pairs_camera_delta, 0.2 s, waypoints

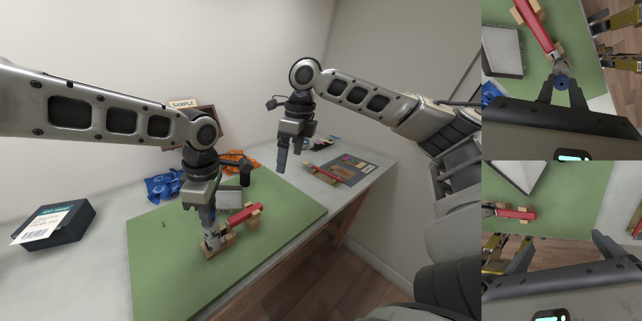R 138 -5 449, 0 86 51, 60 -41 69, 110. L -74 127 374, 0 86 51, -13 51 -85, 28. Base. Camera 1270, 0 -86 -51

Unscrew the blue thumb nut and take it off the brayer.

R: position x=+1 y=+1 z=+1 rotation rx=-0.9 ry=+0.1 rz=+0.3 | L: position x=+0 y=+0 z=+0 rotation rx=-0.1 ry=-28.2 rz=-16.9 grip=+7 | base forward=+0 left=+0 turn_left=+0.0
